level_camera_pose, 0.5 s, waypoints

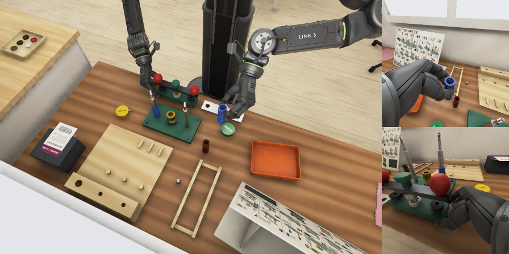R -147 772 603, 62 74 -28, -41 0 -91, 22, tips 12 16 104, 12 63 105, 5 37 53, -8 35 47, -18 35 43. L 78 578 375, -63 75 -18, -26 1 97, 18, tips 12 -22 104, 20 -53 106, 5 -52 105, -8 -34 48, -18 -34 44. Base. Camera 798, -3 87 48, 100 3 0
R463693401562574472459500409022t500500500i500500500m500500500r500500500l500500500 L520644344437575482474501597018t500500500i500500500m500500500r500500500l500500500 B500500500

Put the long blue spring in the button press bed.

R463693401562574472459500409007t504538484i506463484 L494637358435576500500500600003t501492497i499506498m501503499
